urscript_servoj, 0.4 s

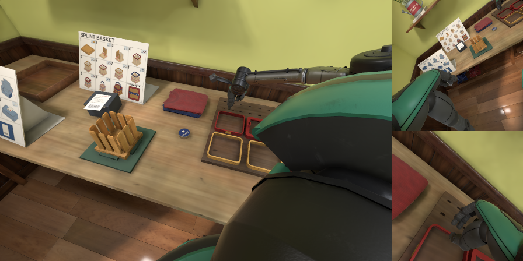R joints 77 92 -99 94 47 -53 84, 406 -618 86, 0 0 -100, 50 -87 0, 13, tips 15 33 125, 23 61 126, 6 61 125, -10 40 66, -22 39 59. L joints -14 94 58 87 119 -103 -37, 361 456 487, 0 1 -100, -66 75 1, 96, tips 15 12 123, 21 -106 124, 4 -106 125, -13 -107 122, -28 -104 102. Torso joints 311. Base. Head -44 45. Camera 85 -57 567, 47 -49 -73, -69 -72 4
servoj([1.3365, 1.6072, -1.7214, 1.6329, 0.8263, -0.9225, 1.4683]) # right
rq_move(219) # right
set_thumb([0.015, 0.033, 0.125]) # right
set_index([0.023, 0.061, 0.126]) # right
set_middle([0.006, 0.061, 0.125]) # right
set_ring([-0.010, 0.040, 0.066]) # right
set_little([-0.022, 0.039, 0.059]) # right
servoj([-0.2408, 1.6333, 1.0096, 1.5102, 2.0763, -1.7996, -0.6385]) # left
rq_move(0) # left
set_thumb([0.015, 0.012, 0.123]) # left
set_index([0.021, -0.106, 0.124]) # left
set_middle([0.004, -0.106, 0.125]) # left
set_ring([-0.013, -0.107, 0.122]) # left
set_little([-0.028, -0.104, 0.102]) # left
set_torso([0.311])
set_base([0.000, 0.000, 0.0000])
set_head([-0.7650, 0.7780])

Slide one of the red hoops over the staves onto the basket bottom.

servoj([1.3080, 1.5856, -1.7408, 1.5880, 0.8110, -0.8706, 1.4925]) # right
rq_move(220) # right
set_thumb([0.015, 0.032, 0.125]) # right
set_index([0.023, 0.061, 0.125]) # right
set_middle([0.006, 0.061, 0.126]) # right
set_little([-0.021, 0.039, 0.059]) # right
set_base([0.000, 0.000, 0.0002])
